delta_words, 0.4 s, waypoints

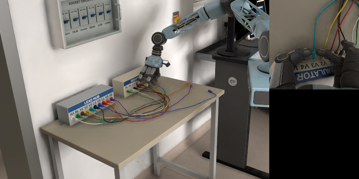R 54 765 1935, -24 96 -17, -54 -28 -80, 10, tips 0 -18 157, 30 95 175, 0 15 160, -30 95 176. Base. Camera 799, -2 38 92, 100 6 0

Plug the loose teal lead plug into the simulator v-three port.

R right 5 down 1 near 9 tipaway 1 ccw 2 tipleft 1 close 4t500504501i500530482m500497501r500530480 B499500500
